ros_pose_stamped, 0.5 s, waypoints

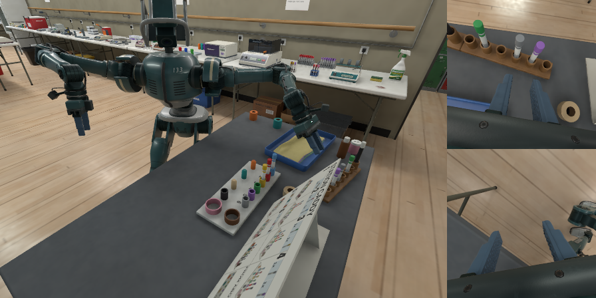R 428 -243 913, 18 0 -98, -92 -35 -17, 60. L 405 661 880, 37 52 -77, 81 -59 -1, 27. Base. Camera 1140 371 1333, -83 -8 -55, -10 99 1
right_pose: {position: {x: 0.4275, y: -0.2432, z: 0.9134}, orientation: {x: -0.818, y: 0.568, z: -0.072, w: 0.052}}
right_gripper: {position: 0.0601}
left_pose: {position: {x: 0.4047, y: 0.6611, z: 0.8804}, orientation: {x: -0.839, y: -0.423, z: -0.303, w: 0.159}}
left_gripper: {position: 0.0273}
base: {forward: 0.0000, left: 0.0000, turn_left: 0.000}

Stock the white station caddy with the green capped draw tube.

right_pose: {position: {x: 0.4275, y: -0.2431, z: 0.9134}, orientation: {x: -0.818, y: 0.568, z: -0.072, w: 0.052}}
left_pose: {position: {x: 0.3768, y: 0.7824, z: 0.8270}, orientation: {x: -0.839, y: -0.423, z: -0.304, w: 0.159}}
